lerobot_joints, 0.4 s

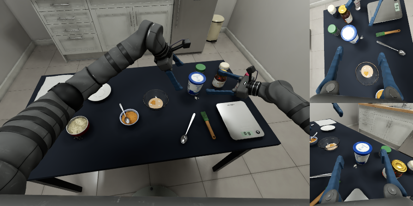R joints 26 58 -35 88 132 -42 110, 629 -298 146, 60 71 -37, 80 -57 21, 124. L joints 63 10 -57 84 -143 95 -68, 599 -105 213, 17 -51 -84, -96 9 -25, 118. Camera 94 1 668, 60 1 -80, 1 -100 0
{"right_j1.pos": 25.9, "right_j2.pos": 57.6, "right_j3.pos": -35.3, "right_j4.pos": 88.1, "right_j5.pos": 131.9, "right_j6.pos": -41.8, "right_j7.pos": 109.8, "right_grip.pos": 100, "left_j1.pos": 63.4, "left_j2.pos": 10.3, "left_j3.pos": -57.5, "left_j4.pos": 83.6, "left_j5.pos": -143.2, "left_j6.pos": 94.8, "left_j7.pos": -67.7, "left_grip.pos": 95}

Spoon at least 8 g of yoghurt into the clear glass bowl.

{"right_j1.pos": 18.9, "right_j2.pos": 51.8, "right_j3.pos": -29.3, "right_j4.pos": 85.1, "right_j5.pos": 140.2, "right_j6.pos": -36.3, "right_j7.pos": 106.9, "right_grip.pos": 100, "left_j1.pos": 58.6, "left_j2.pos": -1.8, "left_j3.pos": -51.1, "left_j4.pos": 65.1, "left_j5.pos": -145.0, "left_j6.pos": 76.0, "left_j7.pos": -45.4, "left_grip.pos": 95}
